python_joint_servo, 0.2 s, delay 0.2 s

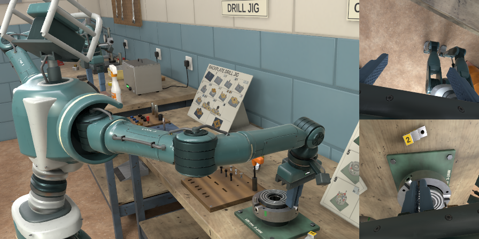R joints 95 76 -100 74 -75 85 -92, 442 -516 95, 1 21 -98, -100 3 -1, 5. L joints 16 123 14 127 -47 93 -143, 269 318 312, 0 0 -100, 0 -100 0, 110. Torso joints 394. Base. Camera -267 -1118 628, 51 80 -31, 83 -55 -7
right.servo_j([1.654, 1.335, -1.749, 1.291, -1.311, 1.480, -1.612])
right.gripper.move(0.005)
left.servo_j([0.273, 2.138, 0.239, 2.210, -0.812, 1.625, -2.488])
left.gripper.move(0.110)
torso.move(0.394)
base.move(0.000, 0.000, 0.000)

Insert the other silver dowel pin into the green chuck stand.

right.servo_j([1.645, 1.334, -1.751, 1.289, -1.309, 1.469, -1.615])
right.gripper.move(0.000)
